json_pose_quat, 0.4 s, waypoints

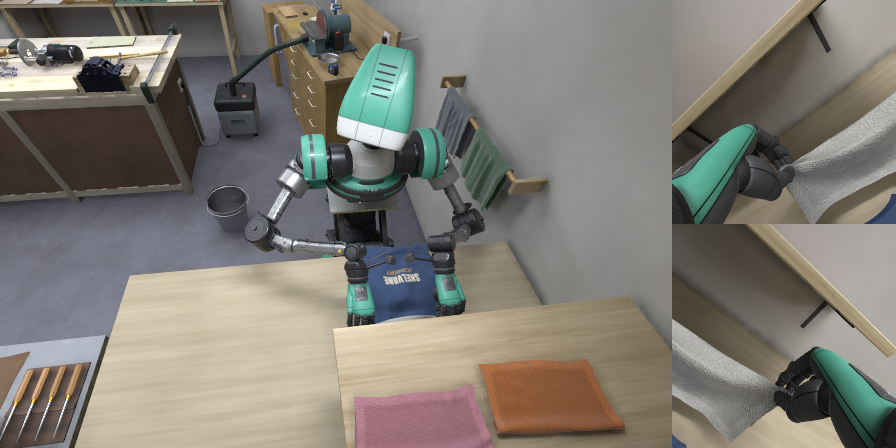R 573 -100 200, 27 -1 -96, 96 0 27, 0, tips 17 43 123, 22 58 126, 4 55 126, -13 49 122, -28 51 110. L 571 129 201, 27 1 -96, -96 0 -27, 2, tips 18 -43 122, 22 -61 126, 4 -59 126, -13 -53 122, -28 -55 109. Base. Camera 945 -255 1126, -63 10 -77, 13 99 2
{"right": {"position": [0.573, -0.100, 0.200], "rotation": [0.098, 0.701, 0.700, 0.094], "gripper": 0.000, "thumb": [0.017, 0.043, 0.123], "index": [0.022, 0.058, 0.126], "middle": [0.004, 0.055, 0.126], "ring": [-0.013, 0.049, 0.122], "little": [-0.028, 0.051, 0.110]}, "left": {"position": [0.571, 0.129, 0.201], "rotation": [0.099, -0.702, 0.699, -0.095], "gripper": 0.002, "thumb": [0.018, -0.043, 0.122], "index": [0.022, -0.061, 0.126], "middle": [0.004, -0.059, 0.126], "ring": [-0.013, -0.053, 0.122], "little": [-0.028, -0.055, 0.109]}, "base": [0.000, 0.000, 0.000]}

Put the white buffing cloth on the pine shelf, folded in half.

{"right": {"position": [0.572, -0.101, 0.200], "thumb": [0.019, 0.067, 0.111], "index": [0.020, 0.039, 0.118], "middle": [0.004, 0.047, 0.121]}, "left": {"gripper": 0.000, "thumb": [0.018, -0.064, 0.112], "index": [0.020, -0.044, 0.120], "middle": [0.004, -0.051, 0.122]}}
